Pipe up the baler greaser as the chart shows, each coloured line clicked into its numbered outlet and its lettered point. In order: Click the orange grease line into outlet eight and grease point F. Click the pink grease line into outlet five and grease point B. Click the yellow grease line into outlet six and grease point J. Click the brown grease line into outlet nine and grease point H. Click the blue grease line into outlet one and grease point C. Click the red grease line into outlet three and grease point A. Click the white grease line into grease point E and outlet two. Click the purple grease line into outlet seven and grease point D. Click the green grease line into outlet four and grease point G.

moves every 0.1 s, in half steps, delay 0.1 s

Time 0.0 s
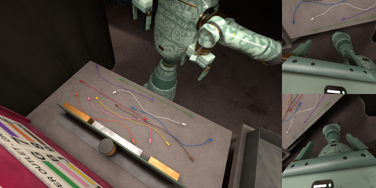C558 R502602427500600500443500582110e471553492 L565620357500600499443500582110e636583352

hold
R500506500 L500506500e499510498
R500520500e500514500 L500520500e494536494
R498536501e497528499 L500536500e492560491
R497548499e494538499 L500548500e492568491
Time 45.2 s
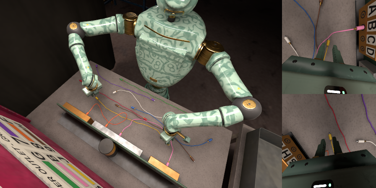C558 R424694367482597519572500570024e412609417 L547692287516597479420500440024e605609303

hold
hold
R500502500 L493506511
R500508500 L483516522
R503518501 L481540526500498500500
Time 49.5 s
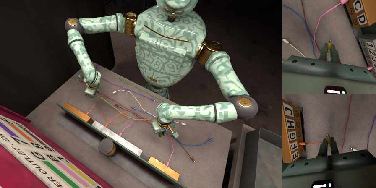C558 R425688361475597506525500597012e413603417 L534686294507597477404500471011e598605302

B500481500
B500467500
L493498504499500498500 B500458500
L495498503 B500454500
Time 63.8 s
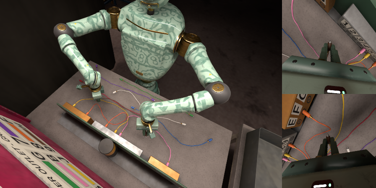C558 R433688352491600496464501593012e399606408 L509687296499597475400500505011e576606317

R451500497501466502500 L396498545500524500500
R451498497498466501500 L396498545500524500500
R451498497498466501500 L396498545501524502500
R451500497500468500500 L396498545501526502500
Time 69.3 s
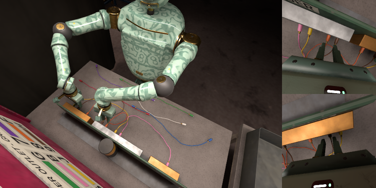C558 R404691344495599491416501555024e396608413 L454687316491597477407500536024e526611327

R547484508498524501500 L595502486502460499500
R551496506499526503500 L595506486502460499500
R553502505499526503500 L595506486502460499500
R553504505498526501500 L593504487499460498500
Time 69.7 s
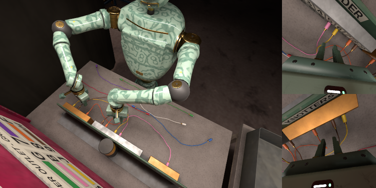C558 R414689345491599491427500569024e396605413 L473687313498597475400500508024e540608320

R553504505498526501500 L593504487499460498500
R553504505498524501500 L593504487500460500500
R553504505498524501500 L593504487500460500500
R553506505498526501500 L593504487501462497500
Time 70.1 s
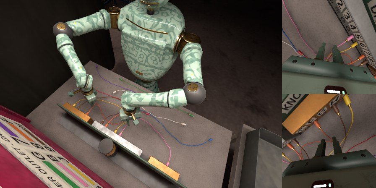C558 R425690346489599492441500581024e399605409 L493688310505597476402499479024e555607317

R553506505499526503500 L591504488501462497500
R553504505499526503500 L591504488499460498500
R553504505498526501500 L593504487500460500500
R553504505498524501500 L593504487500462500500
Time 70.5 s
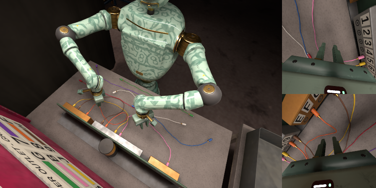C558 R436691347485599494458500591024e404606403 L512689307512597478412500452024e570607316

R553504505499524503500 L591504488499462498500
R551504504499526503500 L590504487499462498500
R550506505499526503500 L590504487499460498500
R551506506499526503500e529518475 L591504488500460500500
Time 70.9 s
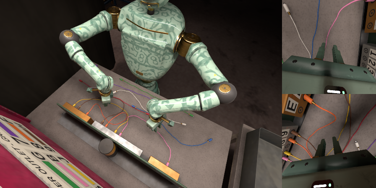C558 R447692347482598496476500597024e410608397 L532690303518597482429500429024e587608319

R553504505499524503500 L591504488500462500500
R553504505499524503500 L590504487501462497500
R553504505499526503500 L590504487501462497500
R551506506501526502500 L593506487499460498500
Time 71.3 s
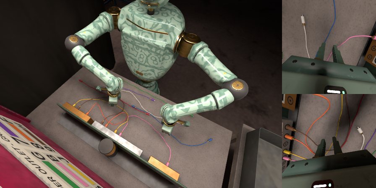C558 R458693348479598499494500600024e417611391 L551691300523597488452500412024e602609324

R551506506501526502500 L591504488500462500500
R553504505499524503500 L590504487500462500500
R551504504499524503500 L590504487499462498500
R553504505501526502500 L590504487499460498500
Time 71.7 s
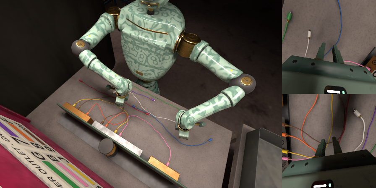C558 R468694349478597503513500599024e425614386 L571693297525597495479500402024e614610332

R553504505501526502500 L590504487499460498500
R551504506501526502500 L590504487499462498500
R551506506501524502500 L591504488500462500500
R551506506501524502500 L591504488500462500500
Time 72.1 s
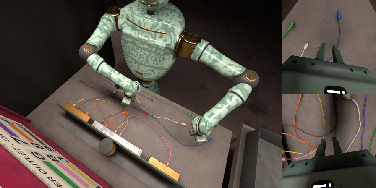C558 R479696350477597509532499595024e434617382 L590694294526597502508500400024e623611340

R550504505499524503500 L590504487499462498500
R543504504501518502500 L583504487499464498500
R535504504500512500500 L574502490499470498500
R525502503500506500500 L554502493502482499500
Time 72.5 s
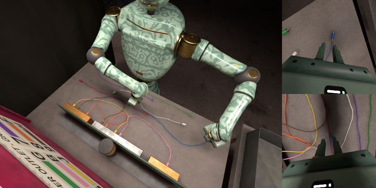C558 R489697350477596513546499589024e443620380 L609695291524597509535500406024e627612345

R515500502 L535500495500492500500
L517500497499498498500
R501500502
hold
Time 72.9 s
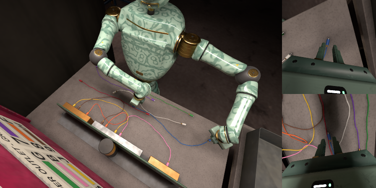C558 R492697351477596513547500588024e447620379 L616695290524597510540500409024e628612346

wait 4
L498498501
hold
hold
R499510498497500495495 L499508503
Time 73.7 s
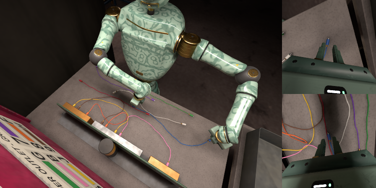C558 R492697351477597513547500588024e447620379 L615695290524596510540500408024e628612346

R497522499494500490500 L500522504501498502500
R497534499490498483500 L501538506
R497538499487498480500e453544522 L501546506500498500500
R497536499491498485500 L500542504
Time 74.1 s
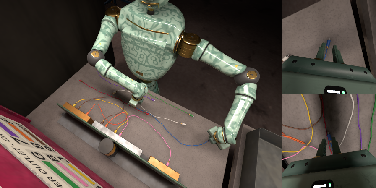C558 R492703350486599507546500589019e442624381 L616701291524597511541500409024e627613345

R500532500 L499530503
R500526500 L501522502
R500518500 L501516502
R500508500 L500508500
